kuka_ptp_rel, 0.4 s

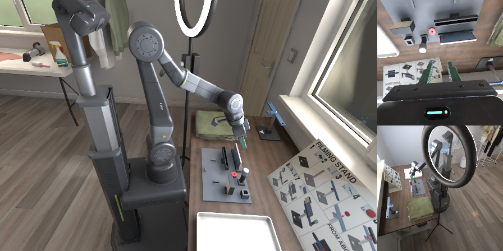R joints -6 2 116 -13 38 29, 425 -54 213, 42 -9 -90, 24 97 1, 37. Torso joints 366. Base. Camera 32 -608 743, 19 79 -59, 98 -19 6

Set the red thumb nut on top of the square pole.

PTP_REL {A1 1.46, A2 -1.99, A3 2.13, A4 -2.27, A5 1.21, A6 4.14}
